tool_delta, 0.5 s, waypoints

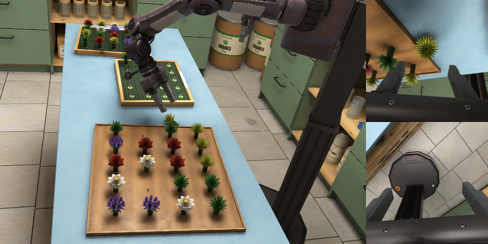R 353 575 1515, 0 100 0, 42 0 91, 110. L 45 700 1094, 57 79 -24, 37 2 93, 68. Base. Camera 780, 8 57 82, 99 -14 0

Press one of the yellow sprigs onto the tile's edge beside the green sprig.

R500500500500500500500 L510500549507500486494 B500500500
